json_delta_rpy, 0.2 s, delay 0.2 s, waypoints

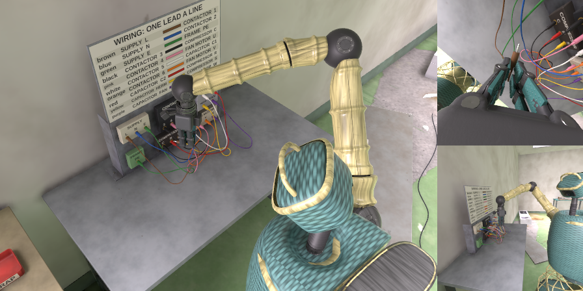R 636 -10 234, 2 3 -100, 63 -77 -1, 10. Base. Camera -189 483 1193, 55 -42 -72, -61 -79 0

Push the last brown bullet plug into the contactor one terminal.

{"arm": {"position": {"x": 69.5, "y": -40.8, "z": 0.0}, "rotation": {"roll": 0.0, "pitch": -0.2, "yaw": -32.3}, "grip": 0.00}}
